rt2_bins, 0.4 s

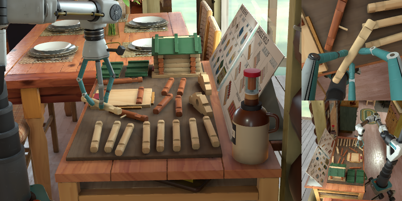R 285 -408 73, 0 0 -100, -94 -35 0, 31, tips 0 -16 201, 22 13 200, -21 13 199. Base. Camera -116 -1828 620, 35 87 -35, 92 -39 -4

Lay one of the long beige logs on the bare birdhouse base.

0 169 166 127 128 127 186 231 128 128 128 128 128 128 128 128 128 128 128 128
